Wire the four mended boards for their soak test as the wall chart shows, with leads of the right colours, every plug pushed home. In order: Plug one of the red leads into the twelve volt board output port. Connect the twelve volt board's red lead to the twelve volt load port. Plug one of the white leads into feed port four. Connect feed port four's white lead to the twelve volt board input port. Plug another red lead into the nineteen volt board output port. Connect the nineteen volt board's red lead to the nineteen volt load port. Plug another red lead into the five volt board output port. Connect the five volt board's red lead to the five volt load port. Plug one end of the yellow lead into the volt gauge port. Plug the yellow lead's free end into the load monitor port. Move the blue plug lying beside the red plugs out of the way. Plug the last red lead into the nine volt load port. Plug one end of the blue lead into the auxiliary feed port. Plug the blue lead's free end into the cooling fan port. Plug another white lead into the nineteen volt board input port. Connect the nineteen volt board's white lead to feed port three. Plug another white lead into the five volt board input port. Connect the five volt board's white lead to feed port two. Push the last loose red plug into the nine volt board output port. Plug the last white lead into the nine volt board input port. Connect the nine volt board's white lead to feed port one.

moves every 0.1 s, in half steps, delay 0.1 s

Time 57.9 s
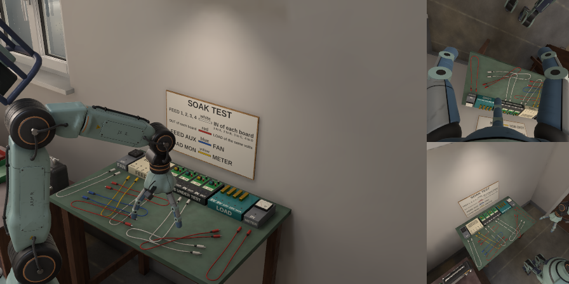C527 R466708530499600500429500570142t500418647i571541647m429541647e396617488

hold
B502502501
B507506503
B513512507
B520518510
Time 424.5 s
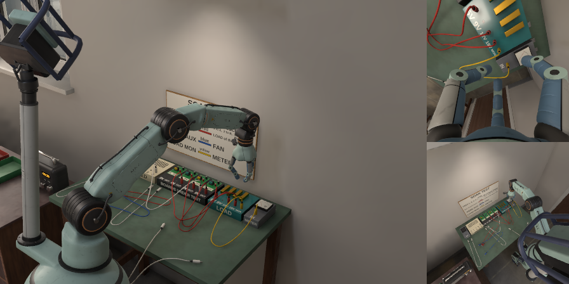C527 R536738635500600500600500491047t500479646i547527647m484509646e469658582

hold
R500500500 B500503500
B500508500
B501514500
B501520500
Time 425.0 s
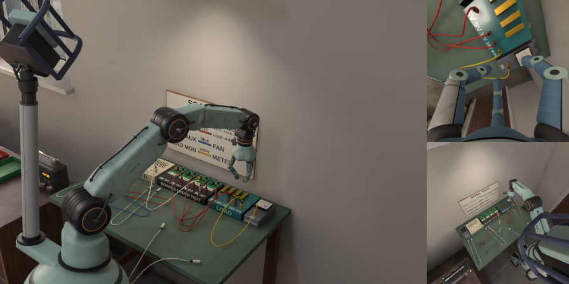C527 R535738636500600500600500491047t500479646i547527647m484509646e468658583

B501525500
B501528500
B501532500
B501534500
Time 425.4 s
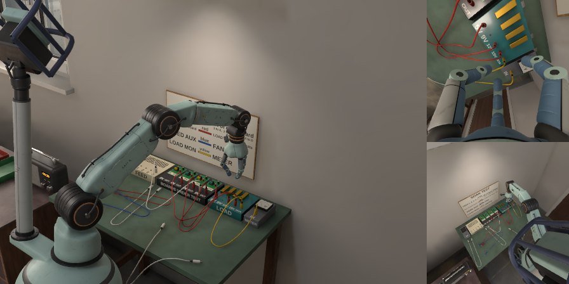C527 R527738642500600500600500491047t500479646i547527647m484509646e459658590

B502535500
B502534500
B501533500
B501532500
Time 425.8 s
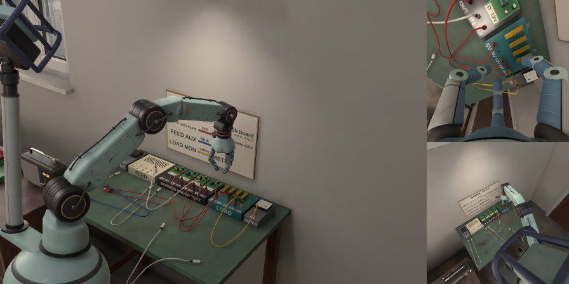C527 R514738652500600500600500491047t500479646i547527647m484509646e447658599

B501530500
B501526500
B501521500
B501516500
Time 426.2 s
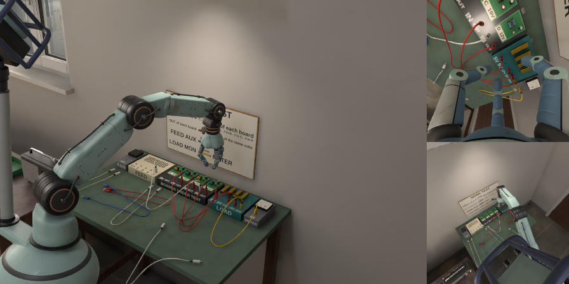C527 R503737660500600500600500492047t500479646i547527647m484509646e437658607

B501511500
hold
hold
hold
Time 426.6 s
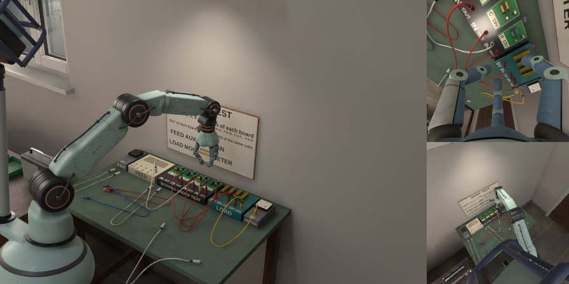C527 R499737663500600500600500491047t500479646i547527647m484509646e433658610

hold
hold
hold
hold
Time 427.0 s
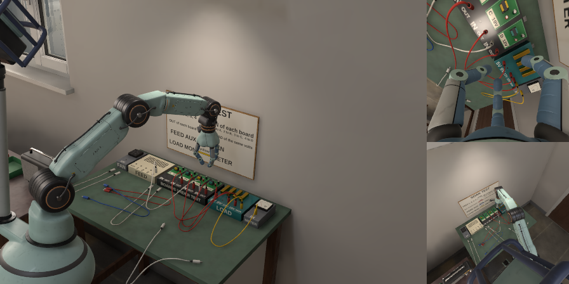C527 R500738663500600500600500491047t500479646i547527647m484509646e433658610

R467502505500494500500
R432506514500488500500
R407506521500486500500
R397508523500482500500
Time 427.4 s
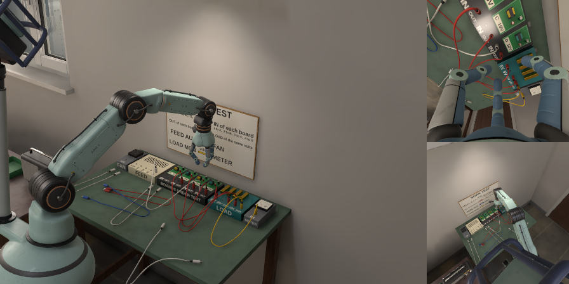C527 R493738664500600500600500496047t500479646i547527647m484509646e428654610

R394508522500480500500
R392508522500480500500
R394508522501478502500
R392508522499476503500
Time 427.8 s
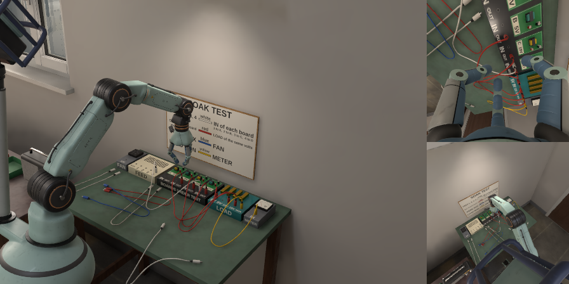C527 R470740669501600500599499510047t500479646i547527647m484509646e416643610

R395508523498476501500
R395510523500476500500
R394510522501476502500
R394508522501476502500
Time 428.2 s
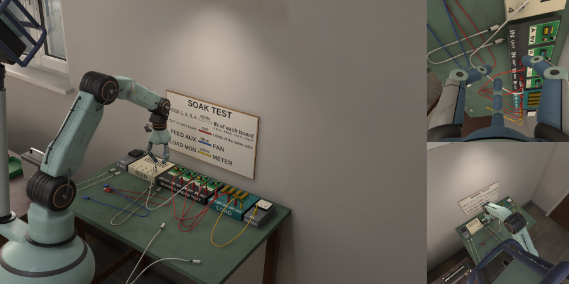C527 R446742674501600500596499528047t500479646i547527647m484509646e405638610

R392508522499474503500
R393508524499474503500
R395510523501474502500
R394510522501472502500
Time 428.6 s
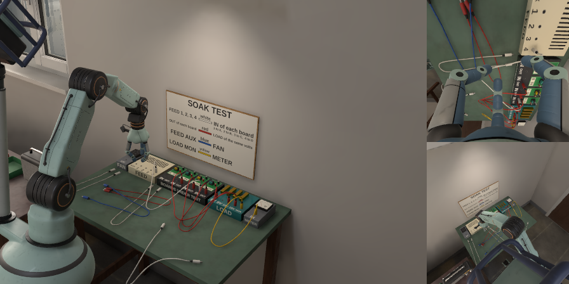C527 R422744679500600500589500546047t500479646i547527647m484509646e396635611

R394510522500472500500
R396512521500474500500
R402530520501474502500
R415550519501476502500
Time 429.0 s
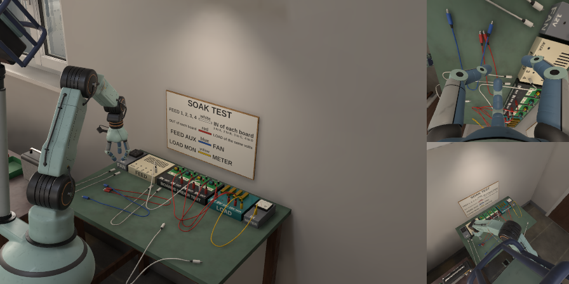C527 R399747684501600500577499564047t500479646i547527647m484509646e388635613

R445576513499484503500
R474594505501492502500
R494590501
R500572500
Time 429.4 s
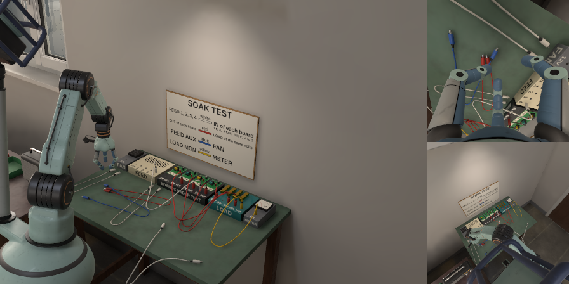C527 R386762687500600500568500573047t500479646i547527647m484509646e384642623

R500540500
R500512500500500500500
hold
hold
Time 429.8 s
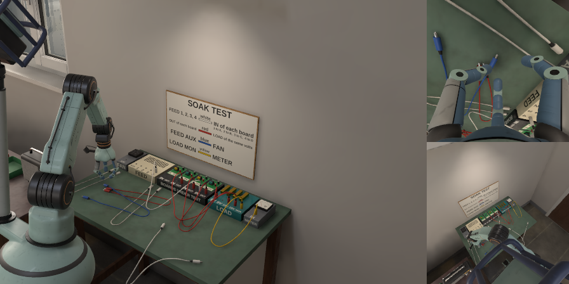C527 R386772687500600500568500573047t500479646i547527647m484509646e384646628

Rt500493500i490495500m504497500
Ri490494501
Rt500494500i493496503m504498500
Ri494496503
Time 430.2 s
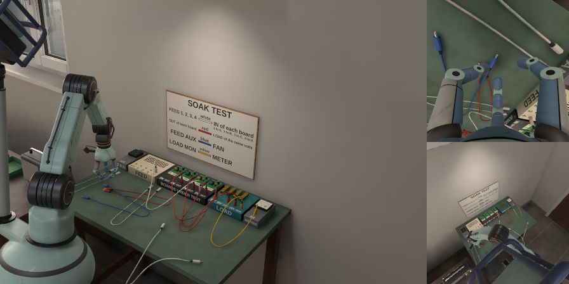C527 R386772687500600500568500573042t500473647i539523647m487507647e384646627

Ri492496502
Ri490494500
Ri489494499
Ri489494499
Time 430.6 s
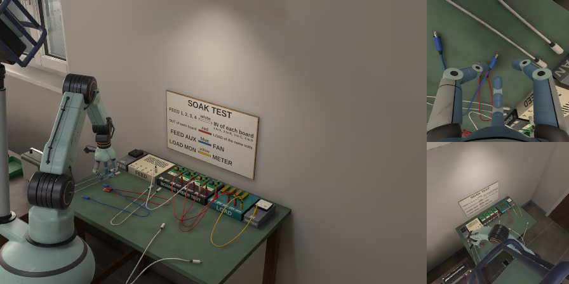C527 R386772687500600500568500573036t500472647i531518650m488507646e384646627

Ri490494499
Ri490494498
Ri490494498
Ri492495498
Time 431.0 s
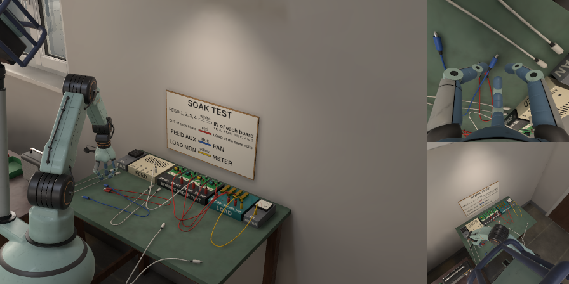C527 R386772687500600500568500573026t500472646i518511648m488507646e384646627

R502504499i496498499
R502520495500496500500i498499499
R505536491500494500500i499499500
R504538494
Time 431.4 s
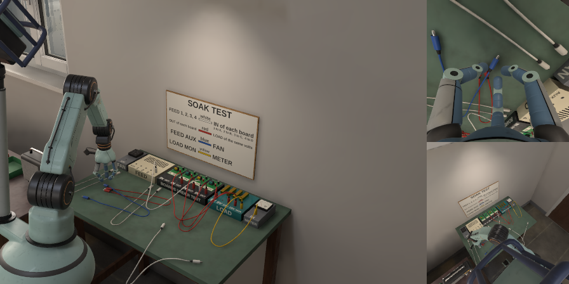C527 R386775686500600500567500575022t500472646i512507646m488507646e385647628

R501534497
R500524500
R500516500
R500508500
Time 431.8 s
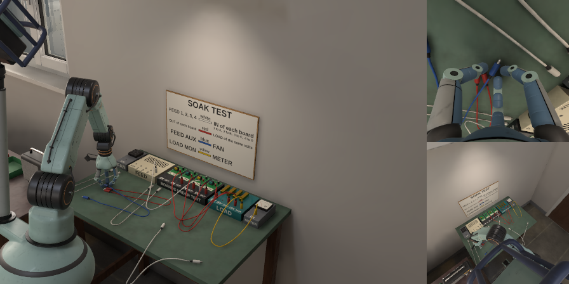C527 R387782686500600500566500575021t500472646i512507647m488507646e385651631

hold
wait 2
Rt500503501i497498500m503498500
hold
Rt500504501
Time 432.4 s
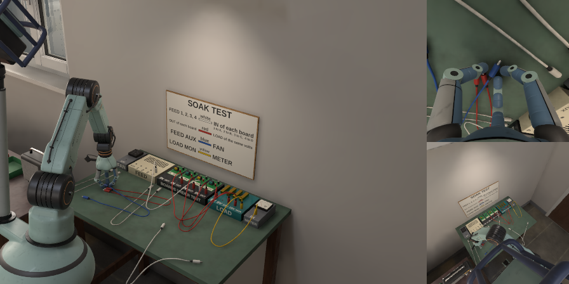C527 R387782686500600500566500575020t500472647i511506647m489507647e385652632

Rt500505500
Rt500506500i499500500
Rt500506499
hold
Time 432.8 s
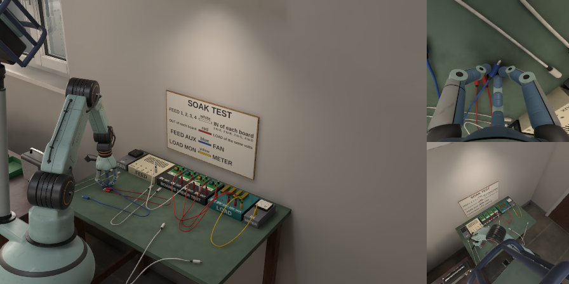C527 R387782686500600500566500575012t500478647i509505647m491505646e385652632

Rt500505499
Rt500507498
Rt500508497i500498499m501499500
Rt500508497m501497500
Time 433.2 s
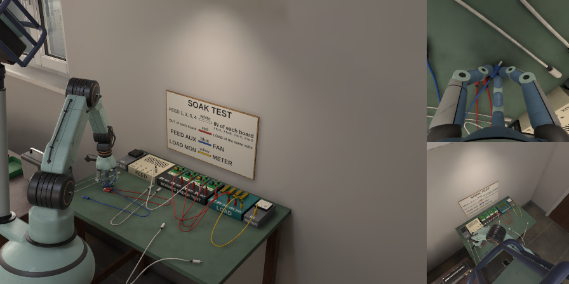C527 R387782686500600500566500575010t500482647i509506647m491506647e385652632

Rt500507497i499496499m501495500
Rt500506497i499494498m501494499
Rt500504498i499493498m502493498
R500494500501498502500
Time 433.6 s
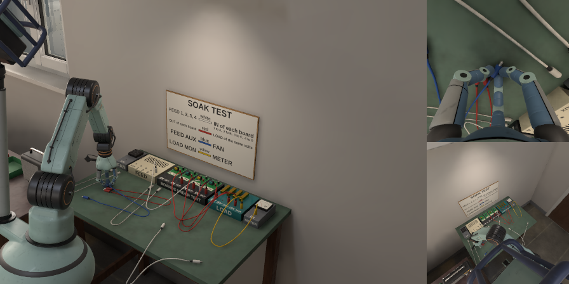C527 R387782686500600500566500575009t500484647i509506647m491506648e385652632

R500476500501494502500
R498460496500490500500
R493460488500484500500
R489468479500478500500
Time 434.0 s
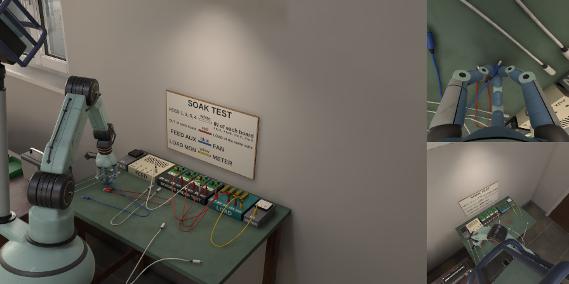C527 R386778685500600500563500578009t500482647i509504646m492505648e385649629

R487486469500478500500
R483502461500478500500
R482508458500478500500
R481510456498478501500
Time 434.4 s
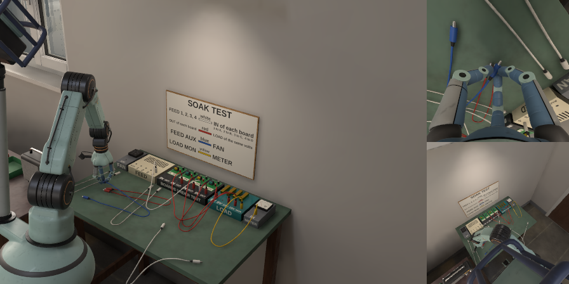C527 R383774679499600501549500587009t500482647i509504646m492505648e384643624

R478516459498478501500
R475524467500480500500
R473532483500488500500
R477532497
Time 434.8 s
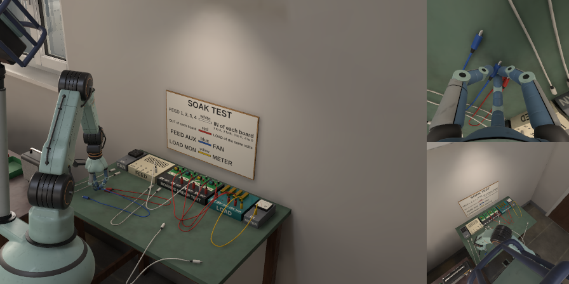C527 R379778670499600500534500594009t500482647i509504646m492505648e382642623

R487522501
hold
hold
hold
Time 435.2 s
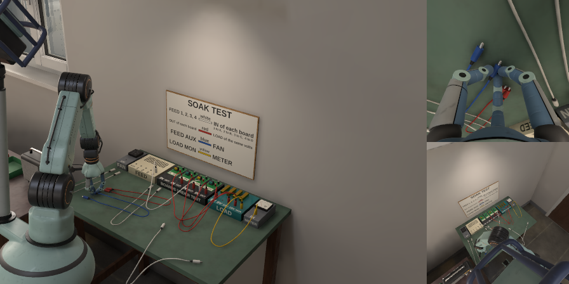C527 R375782670499600500532500595009t500482647i509504646m492505648e381645626

Rt500497499i503502500m498501500
Rm497502500
Rt500496499
Rt500496499i503502500m498501500
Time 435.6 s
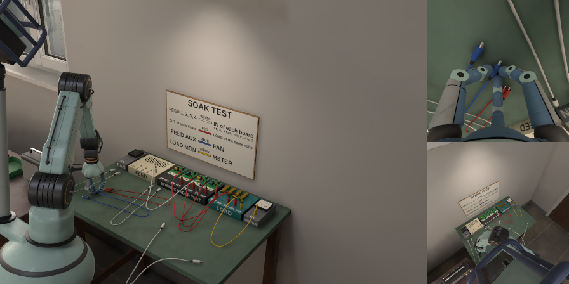C527 R376782670499600500532500595013t500480646i510505646m490506647e381644626

Rt500495500i501501500
Rt500493500
Rt500493501m500500499
Rt500494501
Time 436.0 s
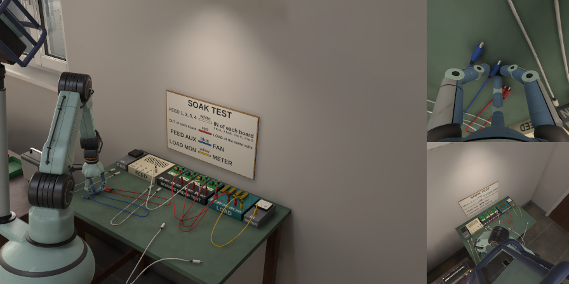C527 R376782670499600500533500595020t500474646i512506646m489507647e381644626

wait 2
Ri499501500
hold
R498498501
R498482501
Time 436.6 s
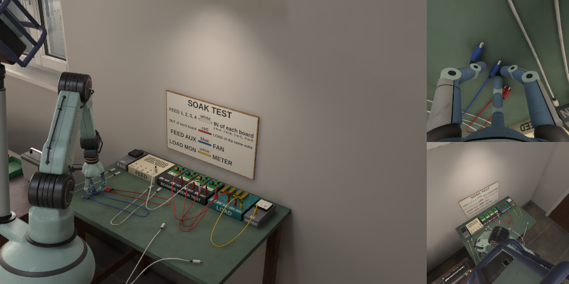C527 R376782670499600500533500595023t500468647i512507646m489506646e381644626

R501466502
R501462502
R501464502
R500478500
